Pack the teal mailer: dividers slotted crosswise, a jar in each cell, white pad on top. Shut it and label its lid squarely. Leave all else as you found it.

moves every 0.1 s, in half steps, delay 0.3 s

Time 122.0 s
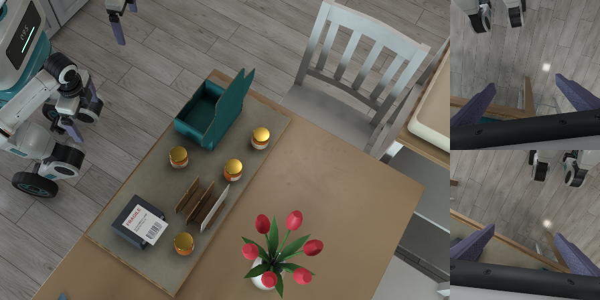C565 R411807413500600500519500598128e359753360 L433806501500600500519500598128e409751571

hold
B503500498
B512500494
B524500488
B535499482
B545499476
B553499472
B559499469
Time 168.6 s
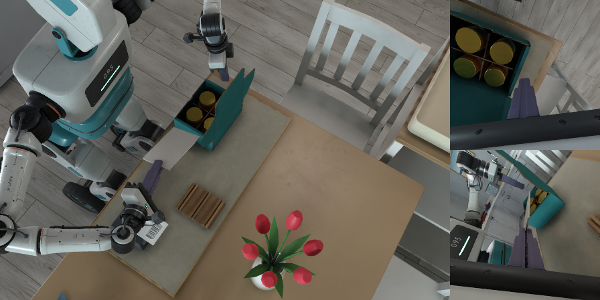C565 R468817389525525594523592469002e379787321 L515824464517598499505500600000e498762539

R559504582509502528500
R565506579506502516500
R567512575 L500500500
R566520568 L500502496
R552536546500502500500e560514528 L492518474
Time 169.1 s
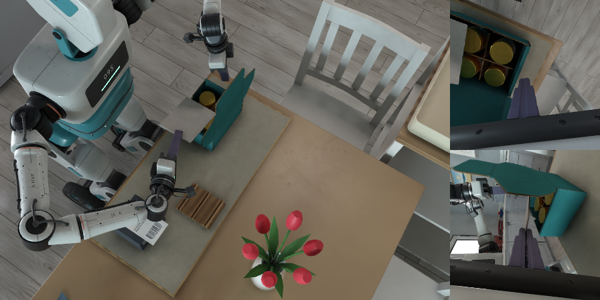C565 R481817411517521596491598480002e400785324 L515824464517598499505500600000e498762539

R533548520e538522522 L485534456
R517546501 L485536456
R507534499 L489534466
R502518501 L495532482
R500506500498500499510 L499528493
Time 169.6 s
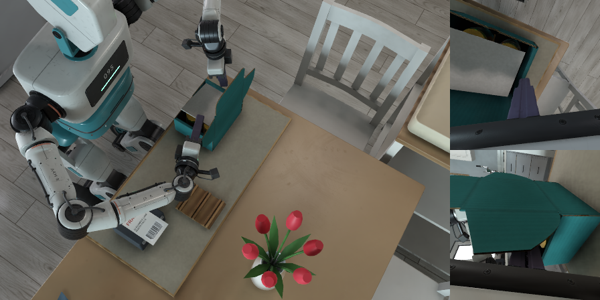C565 R495825426517521596487597481002e418790332 L513828459517598499505500600000e500761534

R501500498500500500508 L498516499
R501500498500500500500
hold
R499498497
R497496483
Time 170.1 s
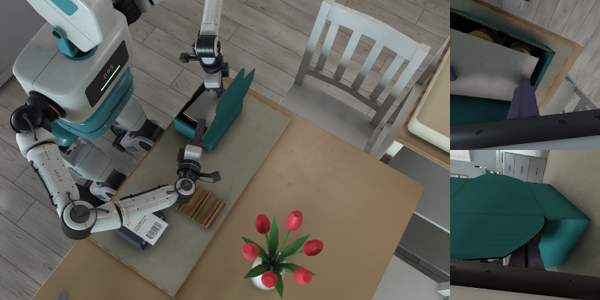C565 R496829426517521596488597481008e419792332 L512835454517598499505500600000e503763529

R495492467
R493488457
R492484455 L500496500
R492482455 L500474504
R492480459 L498450510
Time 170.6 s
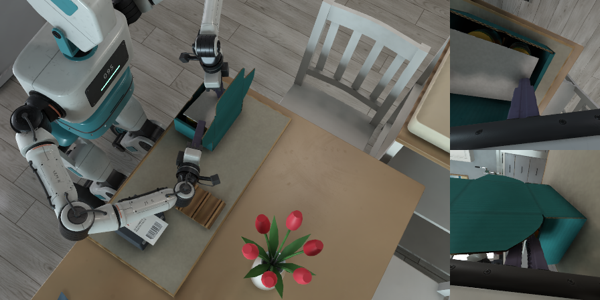C565 R496828423517521596488597481010e417792331 L512835454517598499505500600000e503763529

R494488475 L496442514
L497448512
R500500500 L499470506
hold
hold
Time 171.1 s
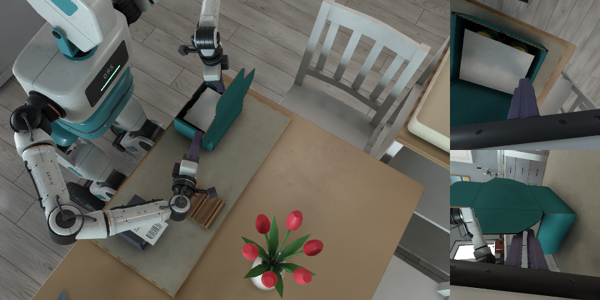C565 R494824412518521596488597481010e412790328 L511825456517598499505500600000e501760532

L500500500
B499500501
B492500511
B480500528
R498498504 B471499541
R497498505 L498498504498498499500 B469499543
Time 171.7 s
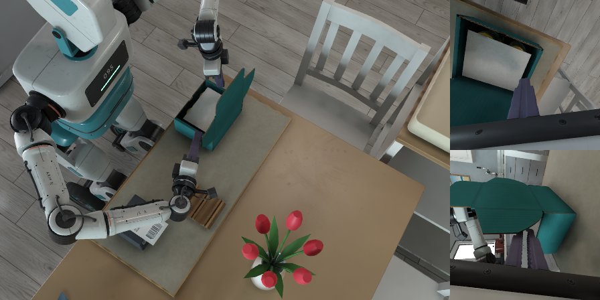C565 R494824412517521596488597481010e412790328 L511823457517598499505500600000e500759532

B476499534
L501500498500500500500 B488499517
R503502495
L502502496
hold
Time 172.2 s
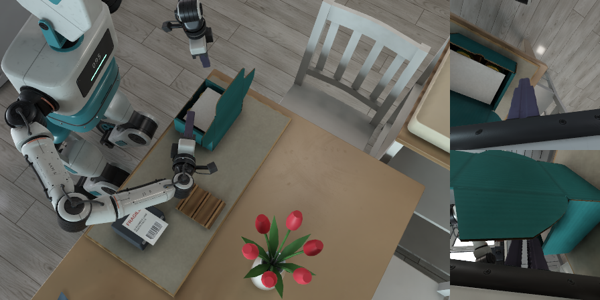C565 R486824431505521598490597480010e417790337 L498822478518598501491501600000e477759551

hold
hold
R505472489484496488500 L524478491496480500500
R512442479467492476518 L550456483493458501528
R516424470453486467500 L562440476492446503500
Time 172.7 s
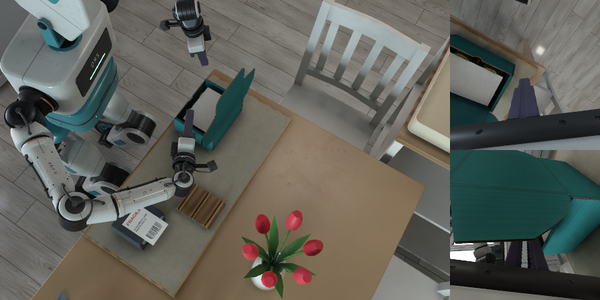C565 R486824431504521598490597480010e417790337 L497823478517598501491500600000e476759551

R520424465446480464500 L568434467490440502500
R521428464444476463500 L571434460489438504500
R519438463443472465500e518404552 L571438456490442507500e510470421
R519454465445470470500 L568450452493448510500
R520464467450470475500 L569462450495452511500
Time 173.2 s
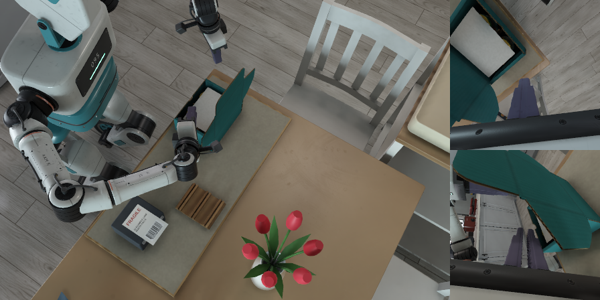C565 R490809425503550586516585450010e418771340 L510810472515599501454506588000e478755543

R520478467449466477500 L565484455497464512500
R520486465446460479500 L558504461499476511500
R520496465443458485500 L538510476499488506500
R521508464443456489500 L518506491499496502500
R518516466451460493500
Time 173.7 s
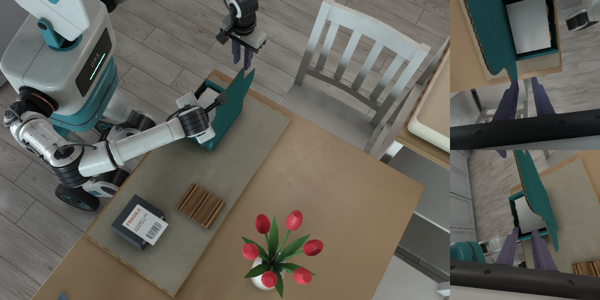C565 R495797415502586551553542427028e424750356 L528798459503600500418502557028e482751516

R515518472458466496500
R510514483472478498500
hold
R499502497 L500500500
hold
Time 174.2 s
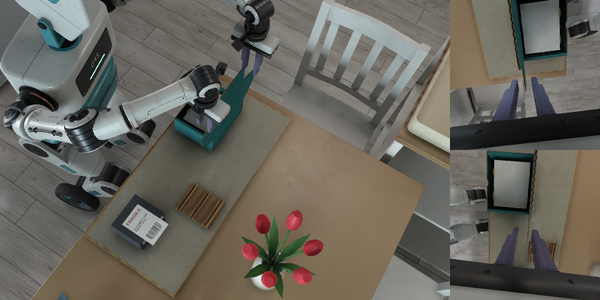C565 R500799405500600505582503443028e432744374 L533800456500600500415499552028e482754507

R500500500
hold
hold
L501502498
hold
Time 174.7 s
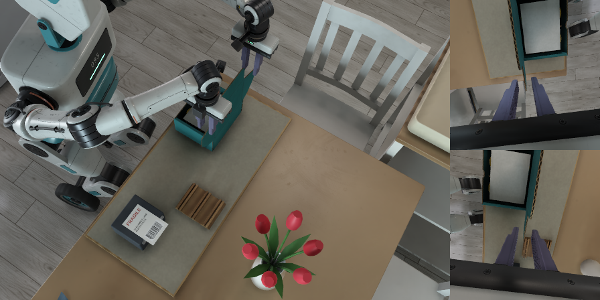C565 R500800405500600500584500445028e432744375 L533800456500600500415500552028e482754507

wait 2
R502520501e499500497 L500518500500502500500
R502538501 L500536500500504500500
R502544501 L501542503
R500538500500500500472 L500536500498502499472
R500522500 L500522500
